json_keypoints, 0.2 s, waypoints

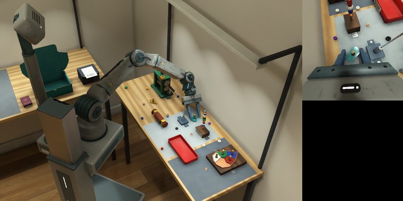R 505 -416 30, -48 -47 -74, -70 72 -1, 44. Base. Camera -909 -839 1417, 67 34 -66, 45 -89 0
{"arm": {"points": [561.7, -359.0, 118.9, 526.7, -438.4, 30.1, 482.5, -392.7, 29.4]}, "base": [0.0, 0.0, 0.000]}

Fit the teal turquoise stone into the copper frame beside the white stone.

{"arm": {"points": [561.7, -359.1, 118.7, 512.8, -424.1, 29.7, 496.4, -407.1, 29.5]}, "base": [0.2, 0.0, 0.000]}
